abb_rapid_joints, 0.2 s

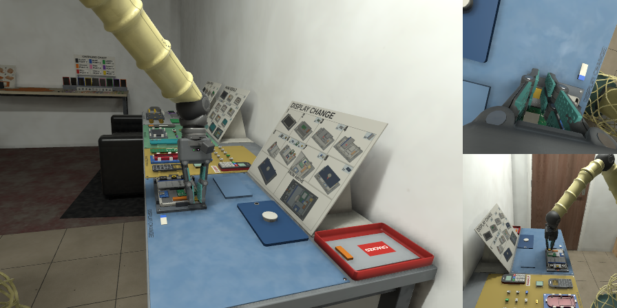R joints 145 0 29 104 -37 -56 135, 689 -28 39, 2 -25 -97, -100 -8 0, 15. Torso joints 435. Base. Camera 613 -692 354, 23 93 -29, 97 -23 5
MoveAbsJ [145.1,-0.3,29.3,104.3,-36.5,-56.1,135.2], vmax, fine, tool0;
g_MoveTo 15.0;
Set_torso [434.8];
Set_base [0.0,0.0,0.0];

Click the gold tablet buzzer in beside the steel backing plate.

MoveAbsJ [145.0,-0.4,29.2,104.3,-36.5,-56.0,135.2], vmax, fine, tool0;
g_MoveTo 8.2;
